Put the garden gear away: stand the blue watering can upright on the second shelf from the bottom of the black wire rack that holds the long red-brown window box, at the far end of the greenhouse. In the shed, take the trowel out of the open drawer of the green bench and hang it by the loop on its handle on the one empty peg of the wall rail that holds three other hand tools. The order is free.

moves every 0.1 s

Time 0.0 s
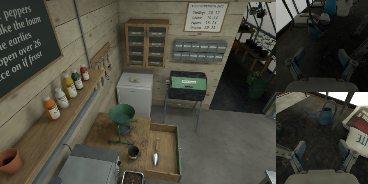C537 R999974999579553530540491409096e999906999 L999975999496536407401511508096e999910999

R500499500 L499498500
B500500499
B502500497
B504500494
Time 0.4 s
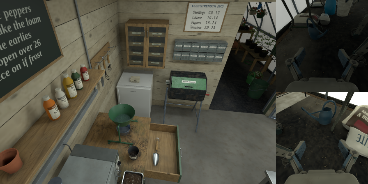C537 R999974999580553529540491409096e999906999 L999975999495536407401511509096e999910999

B505501491
B506501488
L500498500 B507501486
B508501484
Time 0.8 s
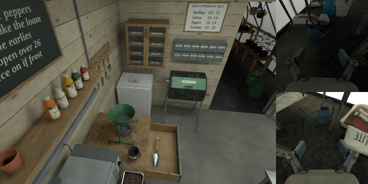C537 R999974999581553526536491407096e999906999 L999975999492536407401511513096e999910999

B509501484
B509501484
B508501484
B507500485
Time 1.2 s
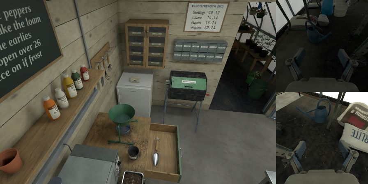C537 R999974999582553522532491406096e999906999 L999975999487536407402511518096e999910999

B507500488
B506501490
B504501492
hold
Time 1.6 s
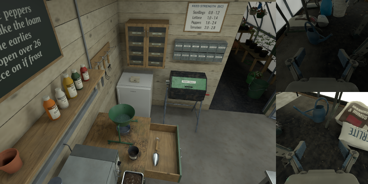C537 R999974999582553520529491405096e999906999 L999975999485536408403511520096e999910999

B501500499
B501500499
B501500498
B501500497
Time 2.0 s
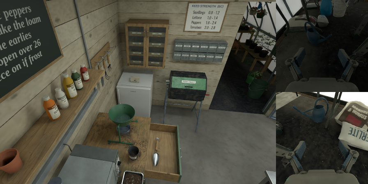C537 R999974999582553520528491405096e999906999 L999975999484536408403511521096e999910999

B502500496
B503500494
B503500493
B504501493
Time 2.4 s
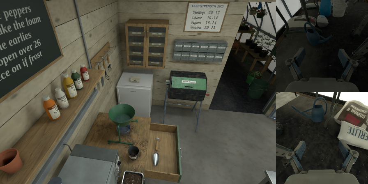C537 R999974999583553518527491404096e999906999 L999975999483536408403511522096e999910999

B504501493
B504501492
B504500492
B505500491
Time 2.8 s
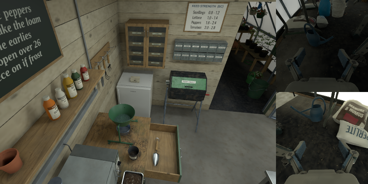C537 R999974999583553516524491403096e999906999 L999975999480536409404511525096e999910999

B505500491
B504501492
B504501493
B504501493
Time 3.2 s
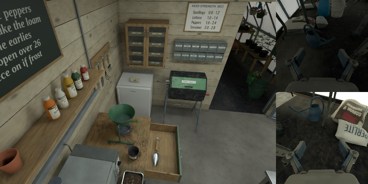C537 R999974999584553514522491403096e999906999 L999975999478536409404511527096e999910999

B504500493
B503500494
B503500495
B502500496
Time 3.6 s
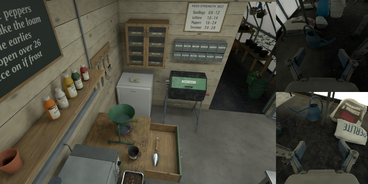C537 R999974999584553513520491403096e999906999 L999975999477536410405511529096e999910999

B501501497
hold
hold
B500500498
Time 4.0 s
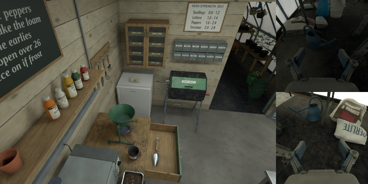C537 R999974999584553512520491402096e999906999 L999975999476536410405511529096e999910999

B501500495
B501500493
B499500502
hold
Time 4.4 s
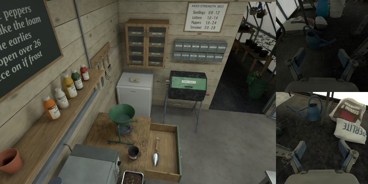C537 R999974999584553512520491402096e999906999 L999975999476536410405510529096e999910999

hold
hold
hold
hold
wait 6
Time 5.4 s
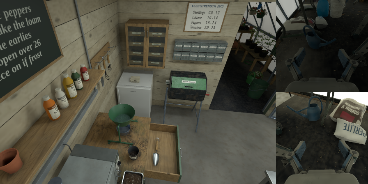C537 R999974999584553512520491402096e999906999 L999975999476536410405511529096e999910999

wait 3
B500500501
B500500504
B499500507
B499499508
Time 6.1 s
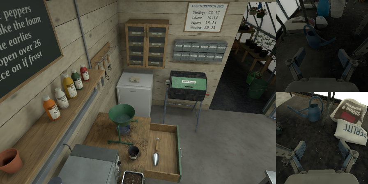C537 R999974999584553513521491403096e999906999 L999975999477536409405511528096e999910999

B500499507
B500500498
hold
hold
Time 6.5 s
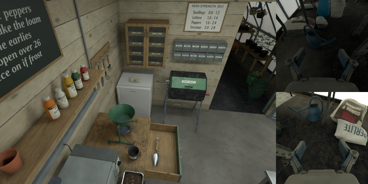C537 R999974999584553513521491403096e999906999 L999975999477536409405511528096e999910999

B501501499
B503501498
B504502497
B505502496
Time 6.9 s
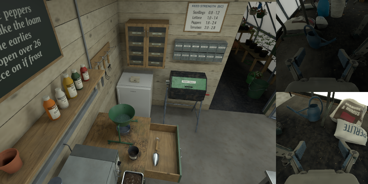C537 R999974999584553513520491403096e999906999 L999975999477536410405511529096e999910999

B507502495
B508502495
B508503495
B509504494
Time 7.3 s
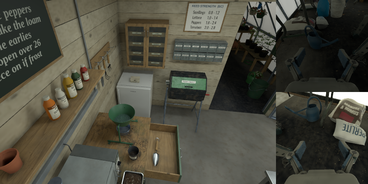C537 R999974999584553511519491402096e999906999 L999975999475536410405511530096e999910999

B510504493
B510503493
B509503493
B509503493
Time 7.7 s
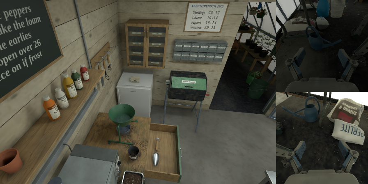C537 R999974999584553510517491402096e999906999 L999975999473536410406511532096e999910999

B509503494
B509503495
B508503495
B506502495
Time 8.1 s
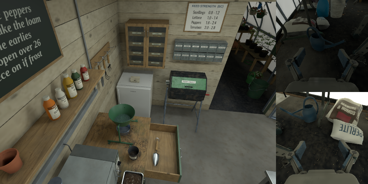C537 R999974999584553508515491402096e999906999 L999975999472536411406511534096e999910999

B505501496
B504501497
B503501498
hold
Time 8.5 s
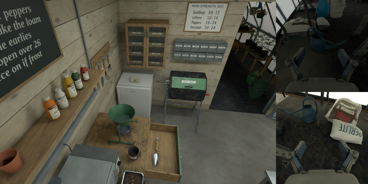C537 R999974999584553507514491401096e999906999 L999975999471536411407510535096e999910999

B504502497
B511504492
B515506490
B511504493
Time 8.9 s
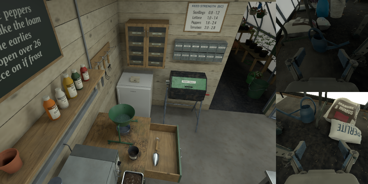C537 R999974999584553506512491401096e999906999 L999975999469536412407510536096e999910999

B503502492
B499500483
B499500470
B499501458
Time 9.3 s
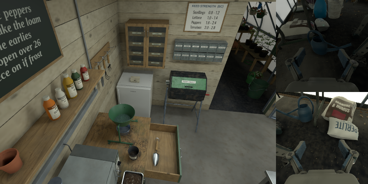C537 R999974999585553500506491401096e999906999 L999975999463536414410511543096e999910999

B499502447
B499503437
B499503430
B499503426
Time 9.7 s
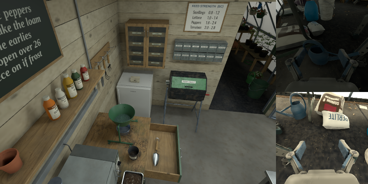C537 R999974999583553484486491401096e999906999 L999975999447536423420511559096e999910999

B499503425
B499503426
B499502430
B499502436
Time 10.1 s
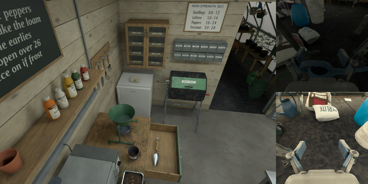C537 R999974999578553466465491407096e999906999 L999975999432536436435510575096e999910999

B499502445
B499501456
B500501468
B500501481
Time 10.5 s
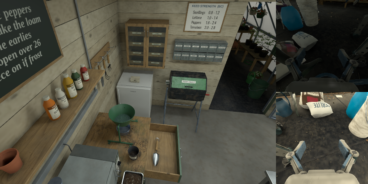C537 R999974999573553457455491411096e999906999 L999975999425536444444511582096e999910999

hold
hold
hold
hold
hold
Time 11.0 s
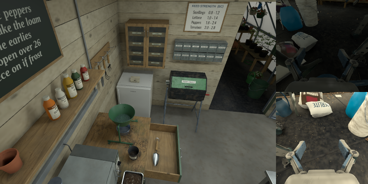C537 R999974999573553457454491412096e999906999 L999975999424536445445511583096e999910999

R499504502e500504499 L499504502e501504499
R499513504501500500500e501511499 L499513504501500500500e501513501
R500521504e501518499 L499521504e501520501
R500522502e501520498 L500522502e501523499
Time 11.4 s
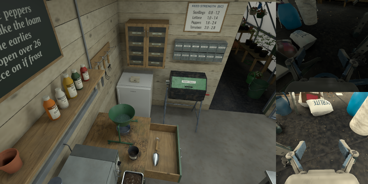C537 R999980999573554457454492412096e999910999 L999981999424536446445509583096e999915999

R500519499e501520497 L500519499e501522499
R500512497e500518498 L500512497e499521501
R501504496499500500500e500511498 L501503495499500500500e500513501
R500498497 L501497496
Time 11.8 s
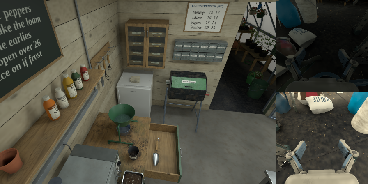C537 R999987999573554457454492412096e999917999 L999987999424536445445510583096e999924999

hold
hold
R500500501
L499499501
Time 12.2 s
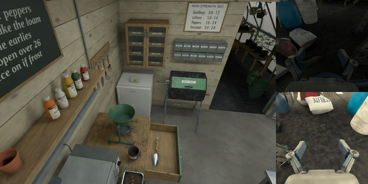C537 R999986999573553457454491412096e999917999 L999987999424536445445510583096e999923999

R500499500 L499500503500501496500
L499503505500502491500
L499505508501503487500
L499507510502504484500
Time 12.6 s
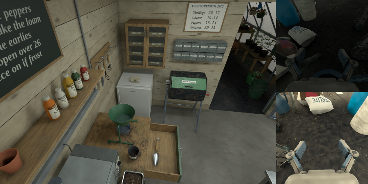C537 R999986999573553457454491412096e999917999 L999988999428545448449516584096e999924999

L498508511502505483500
L498508511501505482500
L498507510501505482500
L498506508501506482500
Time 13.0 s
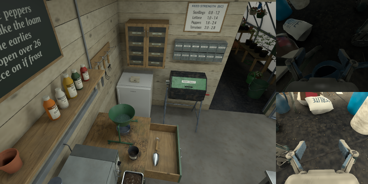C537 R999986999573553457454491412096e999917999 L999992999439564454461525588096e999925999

L498505507500506482500
L497503506499506482500
L496501504498506483500
L496499503498506483500
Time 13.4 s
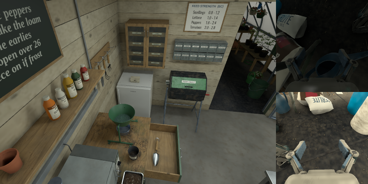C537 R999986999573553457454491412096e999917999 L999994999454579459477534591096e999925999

L496499503498506483500
L495498502498507483500
L496497500498507483500
L496496500498507483500
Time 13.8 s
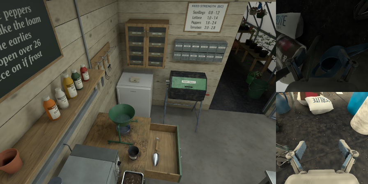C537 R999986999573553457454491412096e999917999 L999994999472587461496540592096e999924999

L496495500498507483500
L496494499498507483500
L497494498499507483500
L498494498500507483500
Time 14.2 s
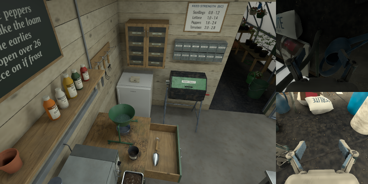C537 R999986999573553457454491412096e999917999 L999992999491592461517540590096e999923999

L499495499501507482500
L500495498501507482500
L500496498502507483500
L501496499503506484500
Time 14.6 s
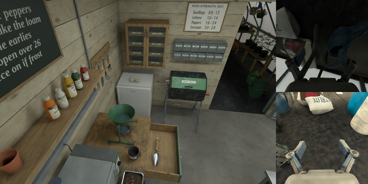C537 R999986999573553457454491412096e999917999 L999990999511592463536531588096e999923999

L503498501505506484500
L504499501506506483500
L504500501508506484500
L505501502509505484500
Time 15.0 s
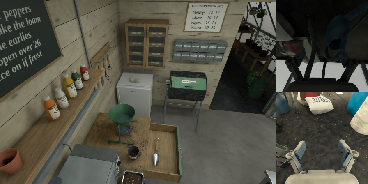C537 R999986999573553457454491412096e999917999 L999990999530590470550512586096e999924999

L506502503510505485500
L506503503511504486500
L506503504511504486500
L505503504512504486500
